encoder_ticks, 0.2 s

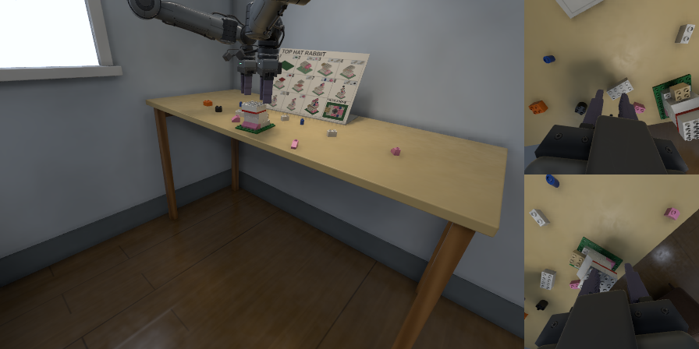R joints -20 19 -50 110 34 -83 57, 184 -86 858, 0 -1 -100, -61 -79 1, 46. L joints -15 7 -22 99 -6 -83 4, 302 127 839, -1 -1 -100, -43 -90 1, 30. Torso joints 614. Base. Camera -490 -669 1026, 67 58 -46, 67 -74 5
1821,2261,1476,3301,2433,1109,2692,46,1876,2123,1799,3179,1978,1101,2089,30,614,0,0,2048

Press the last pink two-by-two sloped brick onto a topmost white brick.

1921,2212,1345,3231,2472,1077,2764,46,1912,2109,1922,3113,1858,1131,1941,30,614,0,0,2048
